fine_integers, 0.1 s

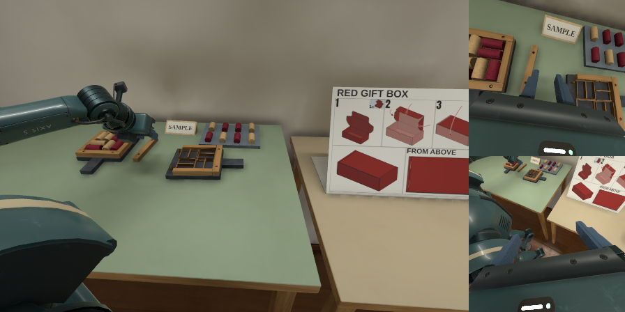R 249 -283 1215, 35 70 -62, 92 -37 10, 110. L 432 588 932, 62 30 -72, 44 -90 1, 32. Base. Head 34 34. Camera 102 50 1248, 68 47 -56, 57 -82 0
24923,-28279,121518,-20429,-14507,-10718,11000,43188,58757,93209,-26972,-6354,-10904,3173,0,0,0,6011,5941

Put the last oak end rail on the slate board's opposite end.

24928,-28281,121507,-20434,-14510,-10717,11000,41705,61831,91922,-27150,-6117,-10899,3173,-3,-2,-1,6009,5940
